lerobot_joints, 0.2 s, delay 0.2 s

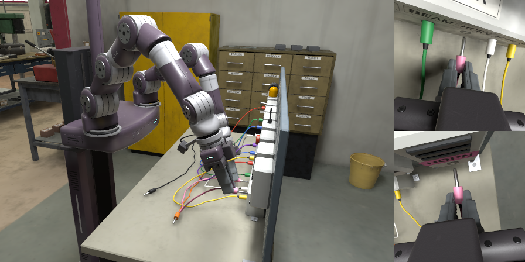R joints 25 39 -2 97 22 27 -43, 550 -380 201, 39 0 -92, -1 -100 0, 13. L joints -24 63 -11 107 -42 -13 72, 530 -63 53, 40 -35 -85, -1 -93 38, 13. Torso joints 717. Base. Camera 634 -1025 591, -24 91 -35, 96 27 2
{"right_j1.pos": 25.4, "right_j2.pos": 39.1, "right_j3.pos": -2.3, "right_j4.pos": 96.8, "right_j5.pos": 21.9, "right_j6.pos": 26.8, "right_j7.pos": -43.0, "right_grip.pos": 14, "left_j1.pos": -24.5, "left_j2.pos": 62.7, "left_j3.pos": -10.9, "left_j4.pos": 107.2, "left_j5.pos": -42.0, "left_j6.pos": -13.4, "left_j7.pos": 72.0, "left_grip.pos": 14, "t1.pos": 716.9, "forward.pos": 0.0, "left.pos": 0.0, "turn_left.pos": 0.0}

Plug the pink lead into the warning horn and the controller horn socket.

{"right_j1.pos": 24.8, "right_j2.pos": 41.1, "right_j3.pos": -2.9, "right_j4.pos": 94.0, "right_j5.pos": 20.7, "right_j6.pos": 28.2, "right_j7.pos": -41.1, "right_grip.pos": 0, "left_j1.pos": -24.0, "left_j2.pos": 64.0, "left_j3.pos": -11.6, "left_j4.pos": 104.7, "left_j5.pos": -48.8, "left_j6.pos": -12.4, "left_j7.pos": 78.4, "left_grip.pos": 0, "t1.pos": 716.9, "forward.pos": 0.0, "left.pos": 0.0, "turn_left.pos": 0.0}
